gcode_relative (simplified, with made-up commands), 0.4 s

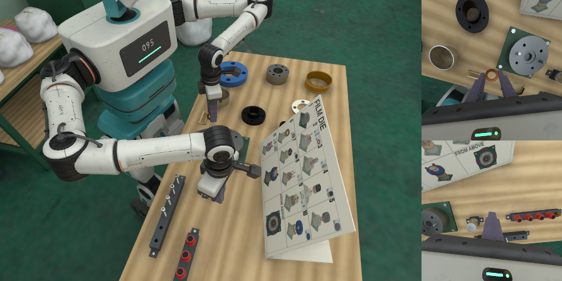R 547 -200 128, 0 0 -100, 10 -100 0, 0. L 321 86 90, 0 0 -100, 73 -69 0, 39. Base. Camera 733 -473 824, -37 49 -79, 82 58 -3

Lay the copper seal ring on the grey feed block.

T1 G91 G1 X0.0 Y0.0 Z0.0 A0.0 B0.0 C0.0 S0.5
T2 G91 G1 X77.5 Y-38.6 Z18.9 A0.2 B-0.1 C13.3 S36.5
